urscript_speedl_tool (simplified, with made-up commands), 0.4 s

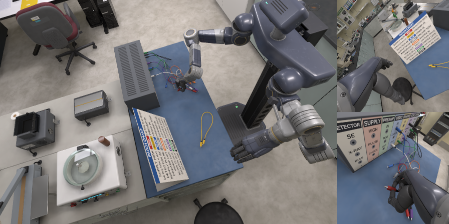R -52 1063 715, -13 95 -28, -54 17 83, 0, tips 17 35 106, 19 55 108, 7 45 63, -11 43 56, -22 42 50. L 215 734 207, 0 100 0, 96 0 27, 96, tips 15 12 123, 21 -106 124, 4 -106 125, -13 -107 122, -28 -104 102. Base. Camera 1994, -11 88 46, 99 12 0

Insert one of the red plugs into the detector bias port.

right: speedl(in_tool([0.107, 0.048, 0.084, -0.09, 0.12, 0.62]), a=5)
right: rq_move(254)
right: set_thumb([0.000, 0.000, 0.000])
right: set_index([0.000, 0.000, 0.000])
right: set_middle([0.000, 0.000, 0.000])
right: set_ring([0.000, 0.000, 0.000])
right: set_little([0.000, 0.000, 0.000])
left: speedl(in_tool([-0.001, 0.000, 0.000, 0.00, 0.00, 0.00]), a=5)
left: rq_move(0)
left: set_thumb([0.000, 0.000, 0.000])
left: set_index([0.000, 0.000, 0.000])
left: set_middle([0.000, 0.000, 0.000])
left: set_ring([0.000, 0.000, 0.000])
left: set_little([0.000, 0.000, 0.000])
set_base([0.000, 0.000, 0.000])
